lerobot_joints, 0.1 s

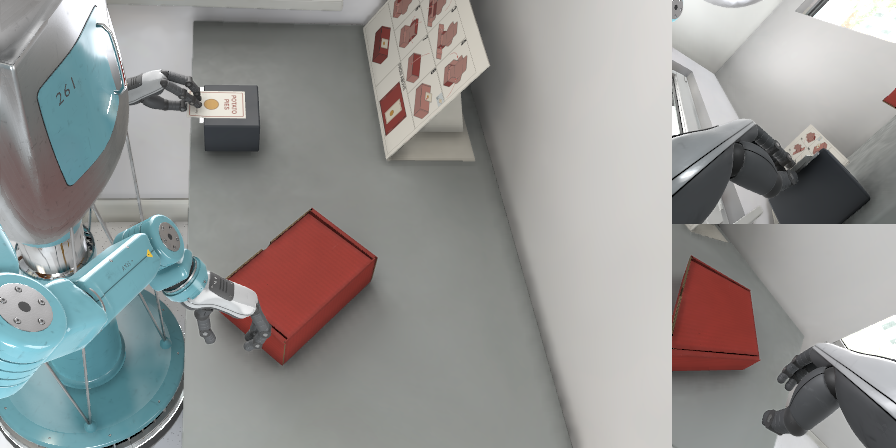R joints 91 49 -127 126 20 -64 89, 409 -217 936, 4 -17 -98, 98 22 0, 41, tips 15 19 124, 21 75 125, 4 75 125. L joints -28 39 -57 89 -107 -98 138, 180 307 861, 84 27 -47, -45 -14 -88, 0, tips 15 -40 123, 22 -52 126, 4 -53 125. Torso joints 408. Base. Camera 567 -756 1956, -4 61 -79, 97 20 11
{"right_j1.pos": 90.9, "right_j2.pos": 49.1, "right_j3.pos": -127.4, "right_j4.pos": 125.7, "right_j5.pos": 19.8, "right_j6.pos": -63.8, "right_j7.pos": 89.4, "right_grip.pos": 43, "right_thumb_x.pos": 14.9, "right_thumb_y.pos": 18.6, "right_thumb_z.pos": 124.4, "right_index_x.pos": 21.1, "right_index_y.pos": 75.1, "right_index_z.pos": 125.4, "right_middle_x.pos": 3.7, "right_middle_y.pos": 74.6, "right_middle_z.pos": 125.1, "left_j1.pos": -27.8, "left_j2.pos": 39.4, "left_j3.pos": -57.1, "left_j4.pos": 88.9, "left_j5.pos": -107.1, "left_j6.pos": -97.9, "left_j7.pos": 137.8, "left_grip.pos": 0, "left_thumb_x.pos": 15.5, "left_thumb_y.pos": -39.6, "left_thumb_z.pos": 123.4, "left_index_x.pos": 21.7, "left_index_y.pos": -51.8, "left_index_z.pos": 125.9, "left_middle_x.pos": 4.0, "left_middle_y.pos": -52.6, "left_middle_z.pos": 124.7, "t1.pos": 407.6, "forward.pos": 0.0, "left.pos": 0.0, "turn_left.pos": 0.0}

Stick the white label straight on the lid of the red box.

{"right_j1.pos": 90.9, "right_j2.pos": 49.1, "right_j3.pos": -127.4, "right_j4.pos": 125.8, "right_j5.pos": 19.8, "right_j6.pos": -63.8, "right_j7.pos": 89.4, "right_grip.pos": 43, "right_thumb_x.pos": 15.1, "right_thumb_y.pos": 19.3, "right_thumb_z.pos": 124.4, "right_index_x.pos": 20.6, "right_index_y.pos": 75.6, "right_index_z.pos": 125.4, "right_middle_x.pos": 3.7, "right_middle_y.pos": 74.7, "right_middle_z.pos": 125.0, "left_j1.pos": -27.8, "left_j2.pos": 39.4, "left_j3.pos": -57.1, "left_j4.pos": 88.8, "left_j5.pos": -107.0, "left_j6.pos": -97.7, "left_j7.pos": 137.8, "left_grip.pos": 0, "left_thumb_x.pos": 16.2, "left_thumb_y.pos": -51.2, "left_thumb_z.pos": 118.8, "left_index_x.pos": 19.7, "left_index_y.pos": -38.8, "left_index_z.pos": 120.9, "left_middle_x.pos": 4.2, "left_middle_y.pos": -49.0, "left_middle_z.pos": 123.0, "t1.pos": 407.5, "forward.pos": 0.0, "left.pos": 0.0, "turn_left.pos": 0.0}
